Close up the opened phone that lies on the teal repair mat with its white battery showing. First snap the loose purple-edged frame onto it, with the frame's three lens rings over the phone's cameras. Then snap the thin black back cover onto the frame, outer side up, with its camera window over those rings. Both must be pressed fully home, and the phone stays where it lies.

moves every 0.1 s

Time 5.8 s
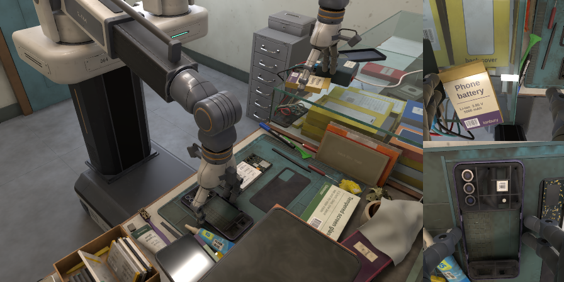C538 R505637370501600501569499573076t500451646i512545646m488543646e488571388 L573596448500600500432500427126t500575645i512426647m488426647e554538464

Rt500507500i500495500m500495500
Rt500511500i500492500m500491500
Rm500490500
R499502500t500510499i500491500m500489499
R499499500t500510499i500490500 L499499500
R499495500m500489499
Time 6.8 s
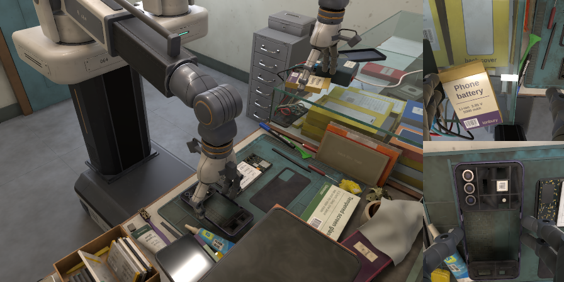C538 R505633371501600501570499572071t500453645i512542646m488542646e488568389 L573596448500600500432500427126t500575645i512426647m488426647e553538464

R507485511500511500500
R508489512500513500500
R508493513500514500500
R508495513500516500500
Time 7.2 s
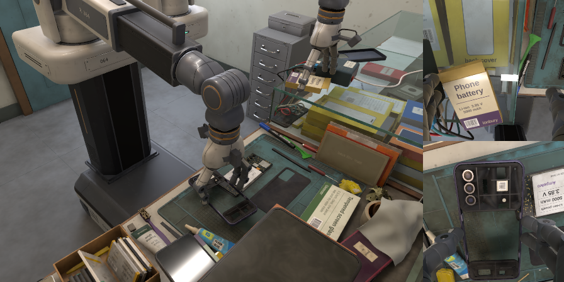C538 R509629375500600500581500558071t500453645i512542646m488542646e491564393 L573596448500600500432500427126t500575645i512426647m488426647e553538464

R508496514500517500500
R509497514500518499500
R509498514500519499500
R508499514500519500500
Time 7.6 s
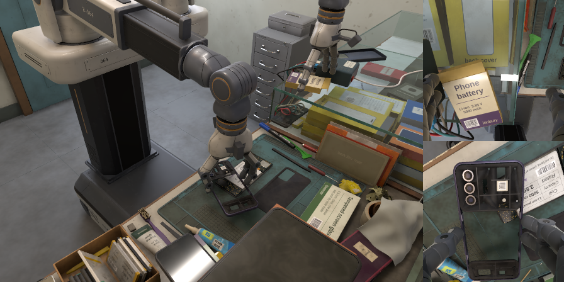C538 R512628381501600500594499535071t500453645i512542647m488542646e494564398 L573596448500600500432500427126t500575645i512426647m488426647e553538464

R509499514500519500500
R509499514500519500500
R508499514500519499500
R508499514500518499500
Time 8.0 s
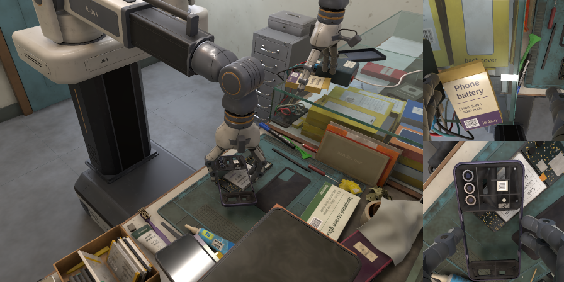C538 R516628387500600500600500508071t500453645i512542647m488542646e497564403 L573596448500600500432500427126t500575645i512426647m488426647e553538464

R509498514500519500500
R509498514500519500500
R509498514500519499500
R508499514500519499500
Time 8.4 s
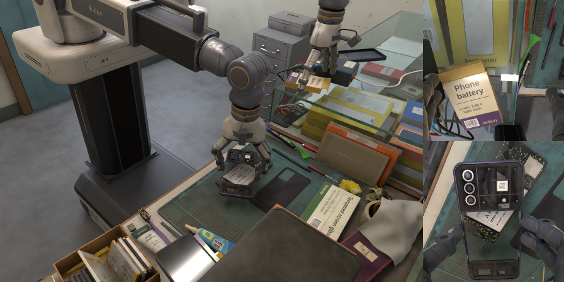C538 R520628392500600500598499480071t500453645i512542647m488542646e500564408 L573597448500600500432500427126t500575645i512426647m488426647e553538464

R509499515500519500500
R509499514500519500500
R509498514500519499500
R508498514500518499500
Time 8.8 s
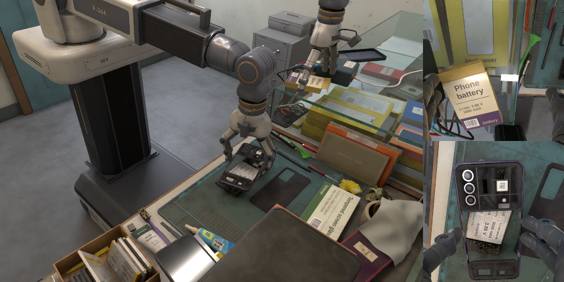C538 R524628398500600499589499454071t500453645i512542647m488542646e503564413 L573597448500600500432500427126t500575645i512426647m488426647e553538464

R507499513500517500500
R507499512501515500500
R505499509501512500500
R503498506500508499500
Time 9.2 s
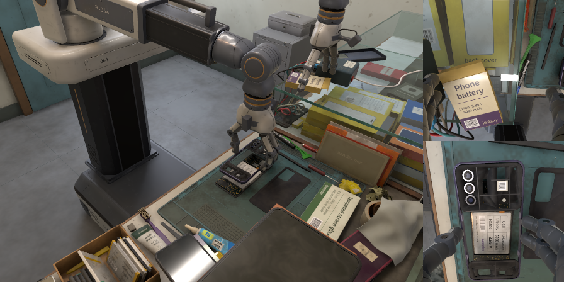C538 R527628403500600500577500436071t500453645i512542647m488542646e506564416 L573597448500600500432500427126t500575645i512426647m488426647e553538464

R501498503500504499500
hold
R500499501500500500500
hold
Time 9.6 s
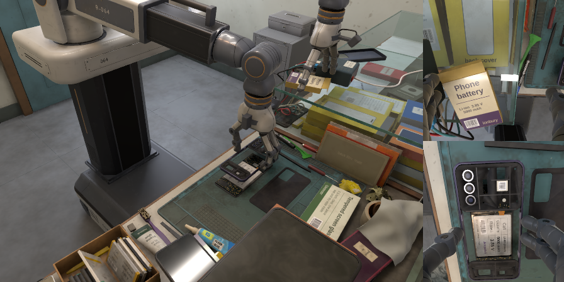C538 R528628404501600500574499433071t500453645i512542647m488542646e506564417 L573597448500600500432500427126t500575645i512426647m488426647e553538464

R499500500
R494504495
R489509490
R489513490501499500500
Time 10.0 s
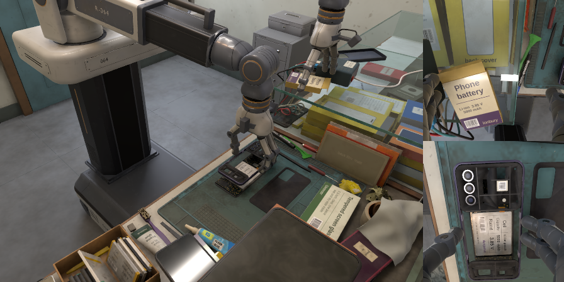C538 R526630402501600500574499433071t500453645i512542647m488542646e504565415 L573597448500600500432500427126t500575645i512426647m488426647e553538464

R492513493
R497510497
R499507500
R499505501
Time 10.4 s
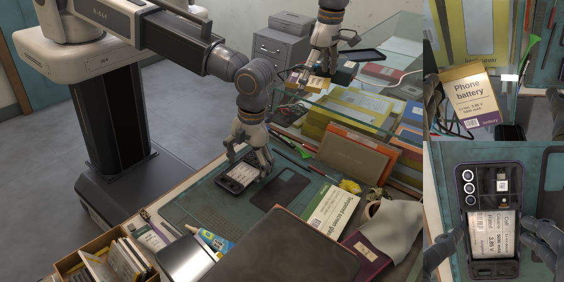C538 R524635400501600501575500434071t500453645i512542647m488542646e503570413 L573597448500600500432500427126t500575645i512426647m488426647e553538464

R499503501
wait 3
Rt500506500i500496500m500495500
Rt500499500i500500501m500500501
Rt500498500i500501500m500502500
Rt500497500i500503500m500503500
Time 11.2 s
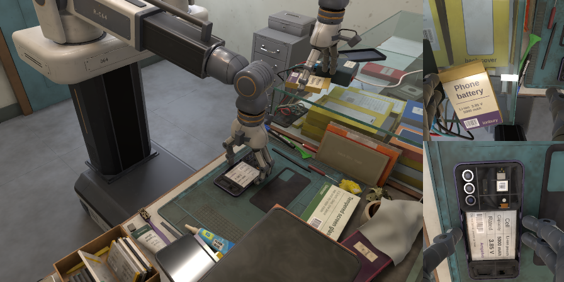C538 R524637400501600501575500433074t500452645i512544647m488543647e503571413 L573597448500600500432500427126t500575645i512426647m488426647e553538464

Rt500497500i500504500m500504500
Ri500503500m500503500
Rt500499500i500503500m500503500
Rt500501500
Rm500502500
hold
R499497500
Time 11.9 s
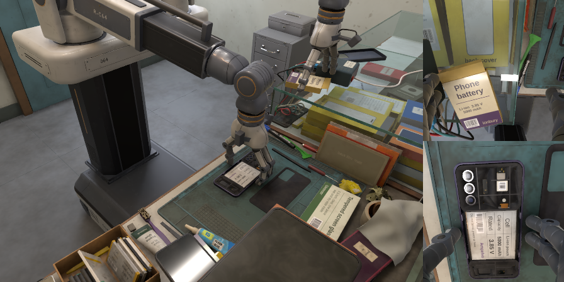C538 R524637400500600501575500433081t500450645i512548647m488548647e503571413 L573597448500600500432500427126t500575645i512426647m488426647e553538464

R499493500
R499490501499500499500
R497489502498501499500
R497491502
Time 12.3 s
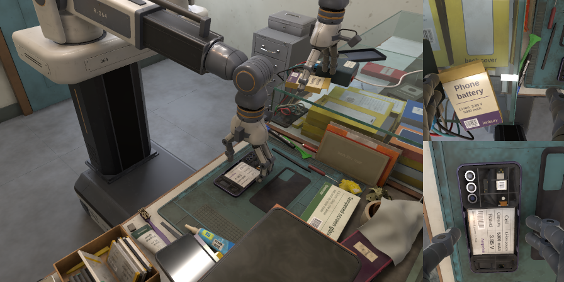C538 R524634400501600499574499433081t500450645i512548647m488548647e502568414 L573597448500600500432500427126t500575645i512426647m488426647e554538464

R498494501499501500500
hold
hold
hold
Rt500509500i500492500m500492500
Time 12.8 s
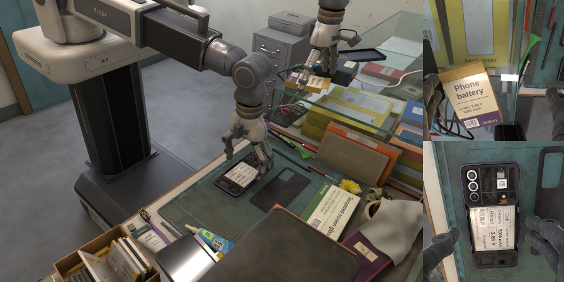C538 R523632400501600498574498432080t500450645i512548647m488548647e502567415 L573597448500600500432500427126t500575645i512426647m488426647e553538464

R499499501t500505500i500498500m500497500
Rt500517498i500488499m500487499
Rt500501500i500495500m500495500
Rt500503500i500495500m500495500
